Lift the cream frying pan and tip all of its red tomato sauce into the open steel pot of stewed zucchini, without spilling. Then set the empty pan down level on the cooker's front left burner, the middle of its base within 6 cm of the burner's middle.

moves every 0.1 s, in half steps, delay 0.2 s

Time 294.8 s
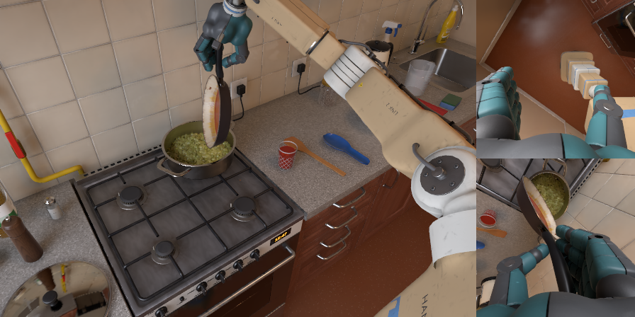C541 R488610488474589539410464523011t500473679i543511683m514511683r486511683l457511683e566590420 L495605203500600499519501598157t500597680i543407683m514407683r486407683l457407683e552539142

hold
hold
hold
hold
hold
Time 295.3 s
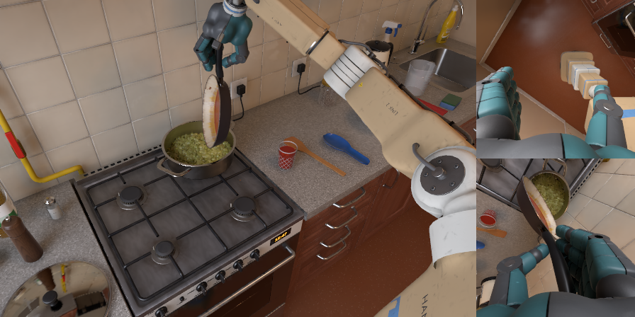C541 R488610488474589538410464523011t500473679i543511683m514511683r486511683l457511683e566590420 L495605203500600499519501598157t500597680i543407683m514407683r486407683l457407683e552539142

hold
hold
hold
hold
hold
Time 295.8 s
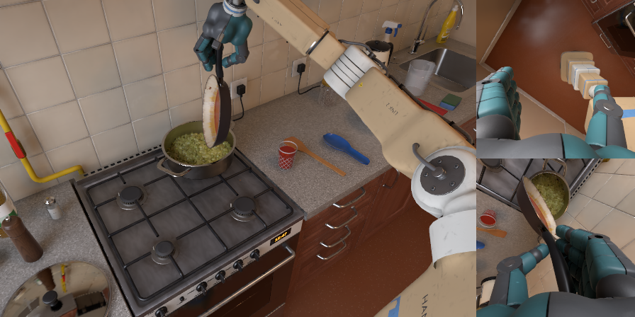C541 R488610488474589538410464523011t500473679i543511683m514511683r486511683l457511683e566590420 L495605203500600499519501598157t500597680i543407683m514407683r486407683l457407683e552539142

R524496510498496511500
R544500523496490523500
R554502532493490530500
R552502532493490532500
R544506531493490532500
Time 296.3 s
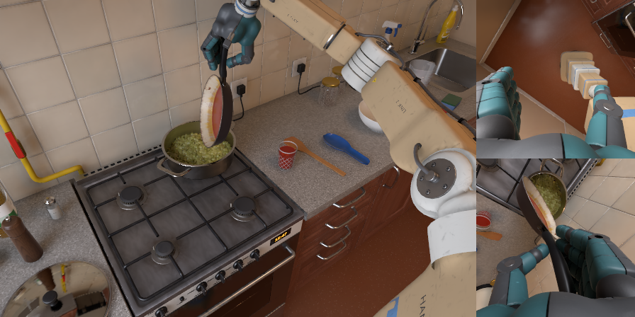C541 R494612493461586534414453520011t500474679i543511683m514511683r486511683l457511683e581583421 L495605203500600499519500598157t500597680i543407683m514407683r486407683l457407683e552539141

R538508532493490532500
R534510535491490532500
R534514535491492532500
R531522527491494530500
R527526516491494530500
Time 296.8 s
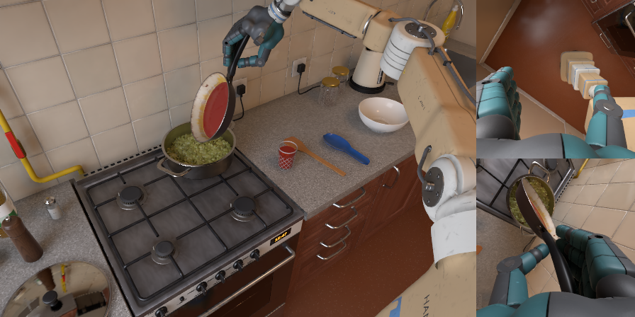C541 R502616503436573522428432516011t500474679i543511683m514511683r486511683l457511683e592578420 L495605202500600500519500598157t500597680i543407683m514407683r486407683l457407683e552538142

R519532495491492532500
R513536480489492532500
R509538466487494532500
R503540455487496532500
R502544449487496532500
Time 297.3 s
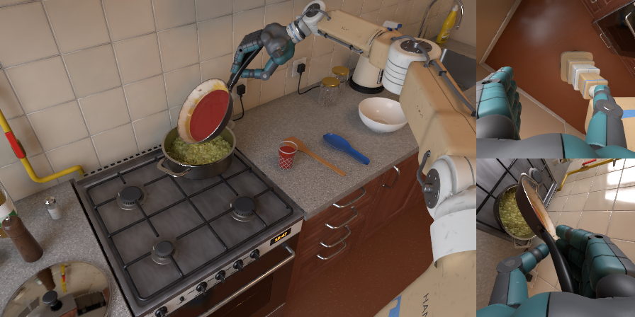C541 R505626504419557512445419518011t500474679i543511683m514511683r486511683l457511683e595586421 L495605203500600499519501598157t500597680i543407683m514407683r486407683l457407683e552539141

R497546446485494533500
R491550443483494533500
R485552442483494533500
R480552440485494533500
R476554439485494531500
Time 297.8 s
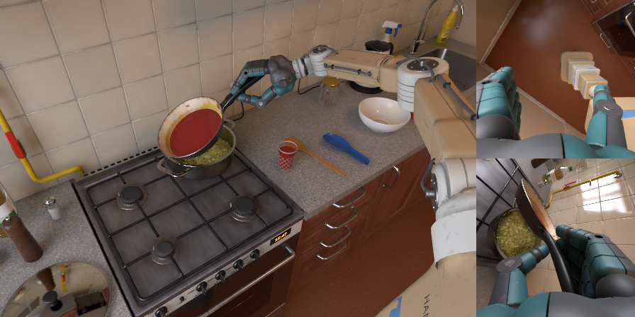C541 R503643490406533501468409527011t500474679i543511683m514511683r486511683l457511683e605600418 L495605203500600499519501598157t500597680i543407683m514407683r486407683l457407683e552538142

R473556435485494531500
R473556431484494529500
R478554427486498527500
R483552422488502524500
R494552414489506520500
